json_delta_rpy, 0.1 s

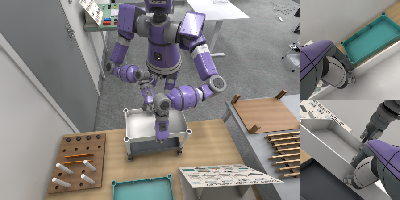R 375 107 254, 20 20 -96, 71 64 28, 0, tips 16 39 124, 22 52 126, 5 51 123, -13 48 121. L 529 201 262, -16 -11 -98, -84 -50 20, 0, tips 15 -42 124, 23 -54 125, 6 -54 125, -10 -44 55. Base. Camera 859 301 989, -58 -26 -77, -40 92 0

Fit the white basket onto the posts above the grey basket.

{"right": {"position": {"x": -6.7, "y": 12.0, "z": 0.0}}, "left": {"position": {"x": -7.2, "y": 12.3, "z": 0.0}}}
